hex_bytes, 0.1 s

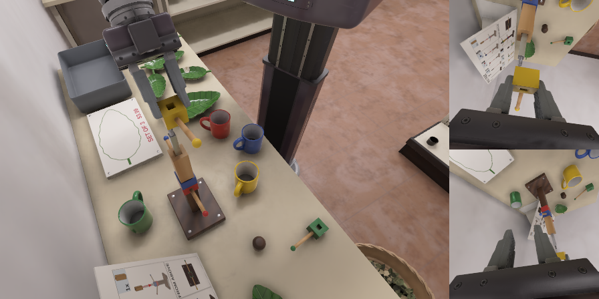R -229 326 562, 6 71 -70, 100 -1 7, 35. L -93 277 276, 32 76 -57, 87 0 49, 37. Base. Camera 694, -2 82 56, 100 2 0

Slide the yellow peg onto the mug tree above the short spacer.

800800800800800800A198017E880E800800800FF6800800800
